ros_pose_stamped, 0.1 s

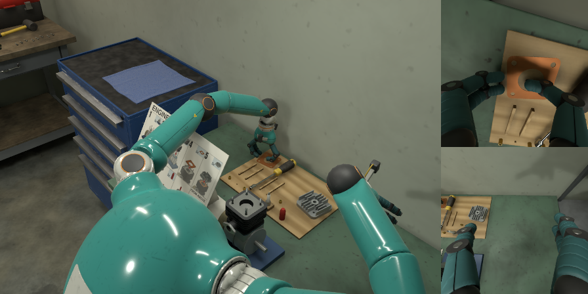R 462 -253 306, 70 6 -72, 8 -100 0, 126, tips 0 -75 146, 12 74 147, -12 74 147. L 672 290 8, -1 0 -100, 18 -98 -1, 29, tips 0 24 129, 12 -23 130, -12 -23 130. Base. Camera -290 -567 1017, 52 61 -60, 76 -65 0
right_pose: {position: {x: 0.4622, y: -0.2527, z: 0.3059}, orientation: {x: -0.925, y: -0.040, z: -0.376, w: 0.014}}
right_gripper: {position: 0.1261}
right_thumb: {thumb_x: 0.0000, thumb_y: -0.0750, thumb_z: 0.1456}
right_index: {index_x: 0.0115, index_y: 0.0737, index_z: 0.1467}
right_middle: {middle_x: -0.0115, middle_y: 0.0737, middle_z: 0.1467}
left_pose: {position: {x: 0.6720, y: 0.2896, z: 0.0082}, orientation: {x: -0.996, y: -0.093, z: 0.005, w: 0.002}}
left_gripper: {position: 0.0292}
left_thumb: {thumb_x: 0.0000, thumb_y: 0.0237, thumb_z: 0.1293}
left_index: {index_x: 0.0115, index_y: -0.0226, index_z: 0.1303}
left_middle: {middle_x: -0.0115, middle_y: -0.0226, middle_z: 0.1304}
base: {forward: 0.0000, left: 0.0000, turn_left: 0.000}

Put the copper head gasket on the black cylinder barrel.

right_pose: {position: {x: 0.4625, y: -0.2525, z: 0.3060}, orientation: {x: -0.926, y: -0.040, z: -0.376, w: 0.015}}
right_thumb: {thumb_x: 0.0000, thumb_y: -0.0749, thumb_z: 0.1456}
right_index: {index_x: 0.0115, index_y: 0.0736, index_z: 0.1468}
right_middle: {middle_x: -0.0115, middle_y: 0.0736, middle_z: 0.1467}
left_pose: {position: {x: 0.6719, y: 0.2899, z: 0.0066}, orientation: {x: -0.996, y: -0.093, z: 0.006, w: 0.003}}
left_gripper: {position: 0.0222}
left_thumb: {thumb_x: 0.0000, thumb_y: 0.0187, thumb_z: 0.1293}
left_index: {index_x: 0.0115, index_y: -0.0175, index_z: 0.1303}
left_middle: {middle_x: -0.0115, middle_y: -0.0176, middle_z: 0.1304}
base: {forward: 0.0001, left: 0.0000, turn_left: 0.000}
